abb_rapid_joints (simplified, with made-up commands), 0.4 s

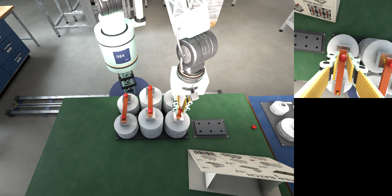R joints -12 40 104 0 37 32, 780 156 240, 0 0 -100, -34 -94 0, 21. Torso joints 202. Base. Camera 1078 -78 852, -56 14 -82, 32 94 -6
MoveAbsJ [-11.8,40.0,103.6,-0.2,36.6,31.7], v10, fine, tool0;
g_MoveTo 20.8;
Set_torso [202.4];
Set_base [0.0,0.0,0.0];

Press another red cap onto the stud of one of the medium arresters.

MoveAbsJ [-11.8,42.2,104.5,-0.3,33.2,31.8], v80, fine, tool0;
g_MoveTo 0.4;
Set_base [0.1,0.1,0.0];
